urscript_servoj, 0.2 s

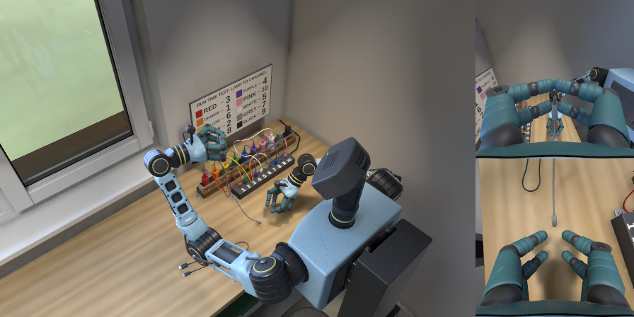R joints 13 48 -28 125 69 -73 55, 399 -106 68, 15 58 -80, 98 -19 4, 20, tips 19 -18 131, 19 18 131, -19 19 131, -19 -19 131. L joints 60 6 5 93 106 -100 64, 440 75 509, -21 -98 0, -98 21 0, 0, tips 19 6 108, 19 -7 108, -19 -10 110, -19 11 109. Torso joints 676. Base. Camera -267 610 1294, 55 -45 -70, -64 -77 -2
servoj([0.2323, 0.8386, -0.4911, 2.1834, 1.2110, -1.2737, 0.9669]) # right
rq_move(209) # right
set_thumb([0.019, -0.018, 0.131]) # right
set_index([0.019, 0.018, 0.131]) # right
set_middle([-0.019, 0.019, 0.131]) # right
set_ring([-0.019, -0.019, 0.131]) # right
servoj([1.0470, 0.0967, 0.0831, 1.6183, 1.8582, -1.7425, 1.1185]) # left
rq_move(255) # left
set_thumb([0.019, 0.006, 0.108]) # left
set_index([0.019, -0.007, 0.108]) # left
set_middle([-0.019, -0.010, 0.110]) # left
set_ring([-0.019, 0.011, 0.109]) # left
set_torso([0.676])
set_base([0.000, 0.000, 0.0000])

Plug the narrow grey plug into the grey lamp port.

servoj([0.4130, 0.6547, -0.7130, 2.1815, 0.9162, -1.4402, 1.1895]) # right
set_thumb([0.019, 0.005, 0.108]) # left
set_index([0.019, -0.005, 0.107]) # left
set_middle([-0.019, -0.006, 0.107]) # left
set_ring([-0.019, 0.007, 0.107]) # left
set_base([0.000, 0.000, 0.0002])
